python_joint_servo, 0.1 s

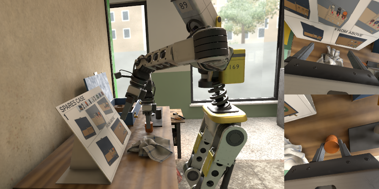R joints 83 5 -107 95 -99 73 -85, 353 47 40, 0 0 -100, -5 -100 0, 43. L joints 116 71 -121 127 72 -65 57, 431 276 181, 42 -2 -91, -5 -100 0, 110. Torso joints 442. Base. Camera 310 1045 403, 7 -98 -19, -100 -5 -6
right.servo_j([1.448, 0.089, -1.863, 1.663, -1.727, 1.280, -1.479])
right.gripper.move(0.043)
left.servo_j([2.025, 1.231, -2.103, 2.212, 1.258, -1.141, 0.994])
left.gripper.move(0.110)
torso.move(0.442)
base.move(0.000, 0.000, 0.000)

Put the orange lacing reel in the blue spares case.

right.servo_j([1.454, 0.091, -1.859, 1.668, -1.722, 1.285, -1.478])
right.gripper.move(0.037)
